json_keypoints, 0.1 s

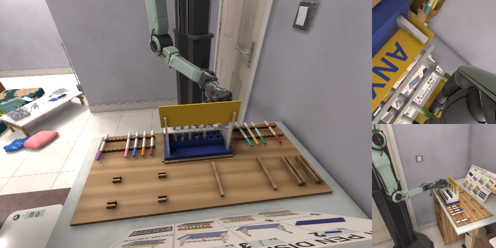R 160 541 164, 91 41 7, -42 90 9, 3, tips 19 40 149, 21 72 151, 8 53 78, -14 51 69. Base. Camera 453 913 489, -39 -68 -62, -86 51 -1
{"arm": {"points": [51.1, 491.8, 154.8, 165.0, 530.7, 162.7, 155.2, 551.9, 164.7], "thumb": [18.8, 40.5, 149.4], "index": [21.0, 72.5, 150.7], "middle": [8.0, 53.4, 77.7], "ring": [-14.1, 51.1, 69.1]}, "base": [0.0, 0.0, 0.000]}

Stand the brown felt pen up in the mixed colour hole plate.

{"arm": {"points": [51.2, 491.7, 154.9, 165.4, 529.9, 162.6, 155.0, 552.5, 164.8], "thumb": [19.8, 39.5, 149.4], "index": [21.0, 73.5, 150.7], "middle": [8.0, 51.4, 81.7], "ring": [-14.1, 49.1, 74.1]}}
